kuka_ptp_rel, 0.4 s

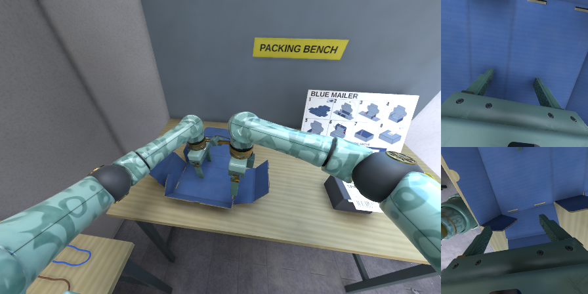R joints 81 7 -85 77 114 -109 19, 472 13 953, -6 2 -100, 100 -7 -6, 100. L joints 60 17 -50 61 91 -109 -32, 567 150 876, -2 -17 -99, -99 13 0, 84. Torso joints 365. Base. Head 9 43. Camera 135 13 1407, 72 12 -68, 16 -99 0

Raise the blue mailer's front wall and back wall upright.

R: PTP_REL {A1 -1.40, A2 -0.03, A3 -2.87, A4 14.16, A5 -8.14, A6 4.40, A7 12.51}
R: GRIP(94.5)
L: PTP_REL {A1 -0.10, A2 0.13, A3 0.01, A4 0.36, A5 0.04, A6 -0.09, A7 0.21}
L: GRIP(85.1)
